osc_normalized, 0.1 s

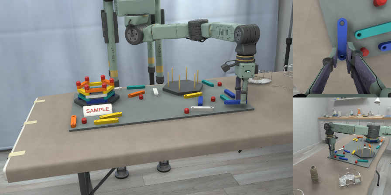R 844 299 45, 0 0 -100, -98 21 0, 17. Base. Camera 1827 -242 470, -92 16 -36, 18 98 -4

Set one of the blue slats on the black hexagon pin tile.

[-0.087, -0.053, 0.076, 0.002, -0.003, 0.022, 0.99, 0.000, 0.000, 0.000]
